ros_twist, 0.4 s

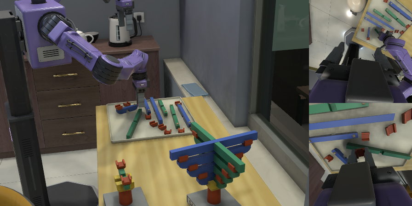R 404 -237 77, -1 0 -100, -17 -98 0, 26. L 421 -54 402, 0 0 -100, 0 -100 0, 94. Base. Camera -190 -1789 772, 36 85 -39, 91 -41 -4

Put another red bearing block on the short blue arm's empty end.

right_twist: {linear: {x: 0.019, y: 0.174, z: -0.006}, angular: {x: 0.02, y: -0.01, z: 0.52}}
right_gripper: {position: 0.000}
left_twist: {linear: {x: 0.000, y: 0.000, z: 0.000}, angular: {x: 0.00, y: 0.00, z: 0.00}}
left_gripper: {position: 0.094}
cmd_vel: {linear: {x: 0.000, y: 0.000}, angular: {z: 0.000}}
